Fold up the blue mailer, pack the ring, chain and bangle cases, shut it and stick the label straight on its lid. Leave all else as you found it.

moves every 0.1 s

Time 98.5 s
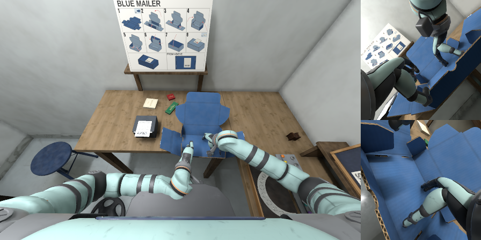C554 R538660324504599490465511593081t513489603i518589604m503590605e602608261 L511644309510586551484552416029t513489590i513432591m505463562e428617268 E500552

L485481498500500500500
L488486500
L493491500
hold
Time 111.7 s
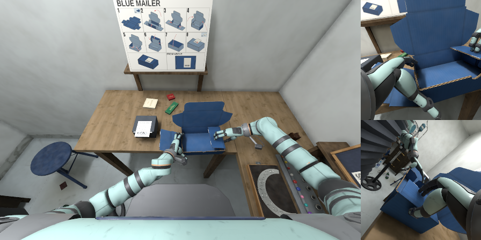C554 R552648326461592503408461507046t513511605i518570606m504569605e611601259 L507655320560576524518516403080t512526593i520396595m502392593e423623245 E500552

R497504503499500486500
R496502501499500486500i500499500 Lt501501499i498498498m501501500
R497503500499500486500
R497504500499500486500m499499501
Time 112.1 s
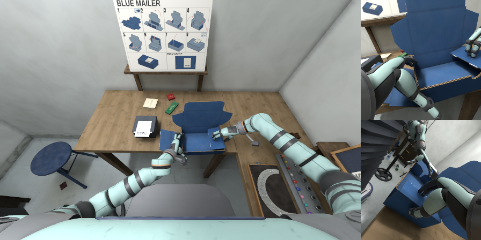C554 R552650327481598502402481507045t513511605i518569606m504568605e612598263 L507655320560576524518516403080t512527592i519395594m502392593e423623245 E500552

R497504499499500486500 Lt500499501
R497507499499500488500 Lt500496503i498502501m501504502
R498509499499500491500 Lt500494504i498504502
R499508499499500495500
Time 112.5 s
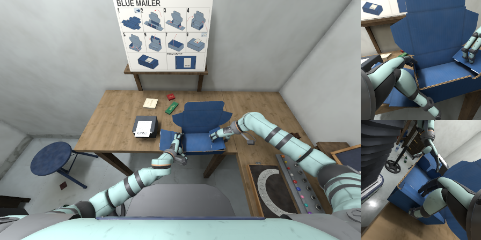C554 R552654327499600500400499508045t513511605i518568606m503568606e612596267 L507655320560576524518516403080t512524594i519397594m502392593e423623245 E500552

R500505499t500502500i500497500 Lt500496503i498504503m502505503
R501504499t500504500m501498500 Lt500499501i499501501m502504502
R502504499t500507499i500496499m501497499 Lt500501500m502503502
R503503499500500498500 Lt500503498i499499499m501502501
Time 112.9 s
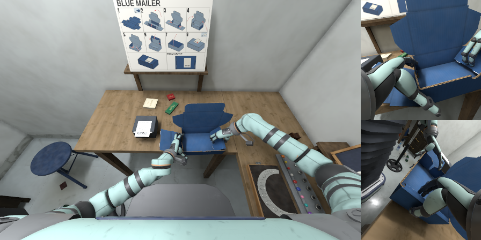C554 R552656327500600500400500508040t513514605i518566605m503567605e611597267 L507655320560576524518516403080t512522597i519399596m502394594e423623245 E500552

R503502499500500496500t500506499i500496499m500495499 Lt500504497i498496497m501500500
R503501499500500496500i500496500 Lt500505497i498493496m501499500
R503500499500500497500m500495500 Lt500504497i498493496m502499500
R503499499500500497500t500503500i500497500 Li497495496
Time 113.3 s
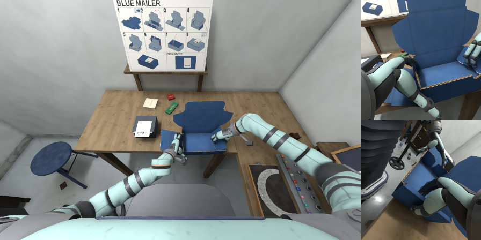C554 R554657327505600500400505507032t513518604i518562605m504564605e611596268 L507655320560576524518516403080t512527593i519394593m502391593e423623245 E500552

R503499498t500504500i500497500m500496500 Li497497497
R502499498500500499500t500506500i500496500m500496500
R503499499500500500500t500507499i500495499m500495499 Li497497498m502503502
R504498499500500503500t500507499i500493499m500494499 Lm503504502
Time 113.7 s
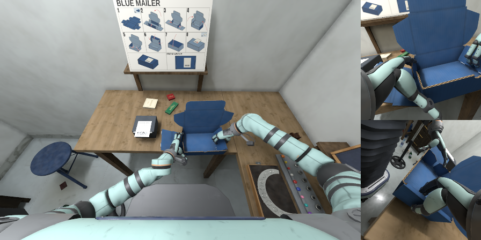C554 R555657327507600499400507507027t513522604i518560605m504562605e612596267 L507655320560576524518516403080t513528592i519393592m502390593e423623245 E500552

R504497499500500507500t500508498i500493498m500493498 Li496497498
R503497499501500510500t501508498i500493499
R502498499501500511500t501508498i500493499m500494499 Lm503505502
R502498499501500511500t501509498i500493499m500495499
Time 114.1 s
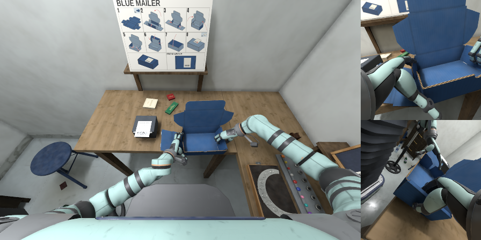C554 R556657327493600500401493507017t513526603i518555604m503557604e612597264 L507655320560576524518516403080t512528592i519393593m502391593e423623245 E500552

R501498499501500511500t501510498i499493498m500495499 Lm503506502
R500498499501500509500t501510497i499492498m500494499 Li496497498m504506503
R500498499501500507500t501512496i499491497m500493498
R500498499500501501500t501513496i500490497m500493498 Li495498498m504507503
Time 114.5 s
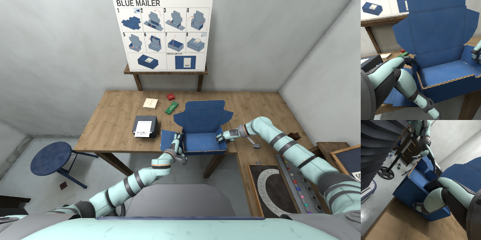C554 R557657327479598501403479507014t513528603i517554604m503555605e611599262 L506655320560576524518516403080t512528592i519393593m502391593e423623245 E500552

R498499499500500495500t502514496i500489497m500492498
R497499500500500491500t502515495
R497498500499500489500t502517494i500489496m501492497 Li495497497m505507503
R498498499499500492500t502520493i499489496m501492497e504492507 Lm505508503
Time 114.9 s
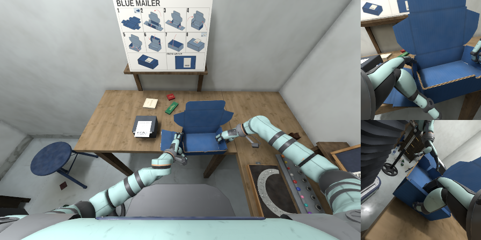C554 R556657327492600500401492507012t513527604i518551604m504553605e613596264 L506655320560576524518516403080t512528592i519394593m502391593e423623245 E500552

R499498499t502521492i499488496
Rt502522491i499488496 Li494497497m505508504
Rt502523490i500488495m500492497 Lm505509504
Rt503524490i500487495m500492497
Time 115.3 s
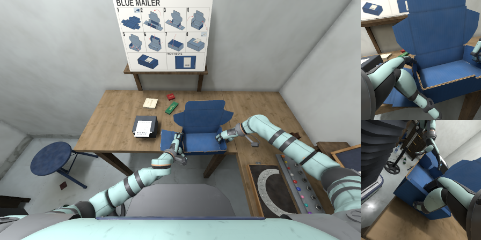C554 R556656327493600500401493507007t513530603i517549604m504551604e613596264 L506655320560576524518516403080t513528592i519394593m502391593e423623245 E500552

hold
Rt502523489i499487495m500492497 Li494496497m506509504
Rt502524488i498486494m500491497 Lm506510504
R498498499500500498500t501514494i499492497m500495498 Li493496497
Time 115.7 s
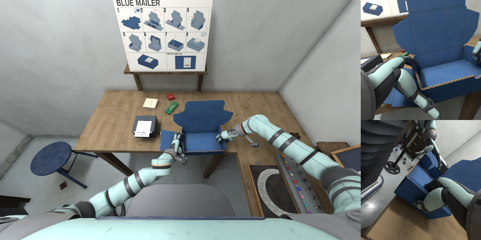C554 R557657327493600500401493507004t513532603i517547604m503549604e613596265 L506655320560576524519516403080t513528592i519394593m502391593e423623245 E500552

R497499499500500494500t501501500i501500500m500500499 Lm506510505
R497499500500500492500t501499500i502501500m500501500 Lm507511505
R497499500499500491500t501499500i501502500m500502500
R498499499499500493500t500512497i499497499m500498500
